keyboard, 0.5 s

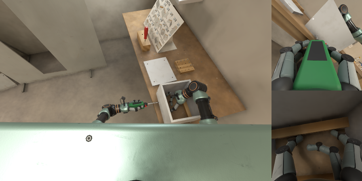R 228 758 255, -47 88 -8, -6 6 100, 44, tips 0 -47 145, 12 45 147, -12 -17 119. L 39 761 245, 99 0 17, 12 -72 -69, 35, tips 0 27 145, 12 -26 146, -12 -25 146. Base. Camera 774, 0 91 42, 100 0 0

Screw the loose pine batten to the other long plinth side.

L> d3 w1 x15
